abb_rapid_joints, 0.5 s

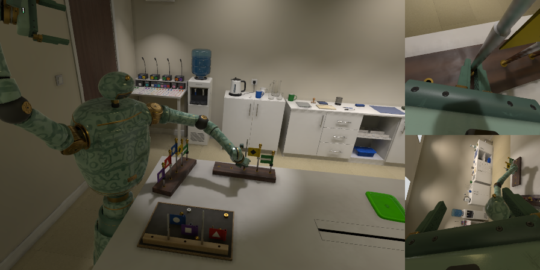R joints 153 42 -35 61 -94 127 -154, 207 -247 894, 25 95 -21, 46 -31 -84, 110. L joints 71 59 -91 63 66 -87 -40, 493 646 67, 1 71 -71, 100 -1 0, 9. Torso joints 309. Base. Camera 1088 -682 901, -53 75 -40, 80 59 3
T_ROB_R: MoveAbsJ [153.3,41.8,-35.3,61.5,-94.4,126.5,-154.5], vmax, fine, tool0;
T_ROB_R: g_MoveTo 110.0;
T_ROB_L: MoveAbsJ [71.1,58.8,-91.5,63.4,66.4,-87.2,-40.4], vmax, fine, tool0;
T_ROB_L: g_MoveTo 8.6;
Set_torso [309.0];
Set_base [0.0,0.0,0.0];

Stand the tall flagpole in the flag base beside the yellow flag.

T_ROB_L: MoveAbsJ [71.1,58.6,-91.5,63.2,66.5,-87.4,-40.5], vmax, fine, tool0;
T_ROB_L: g_MoveTo 36.6;
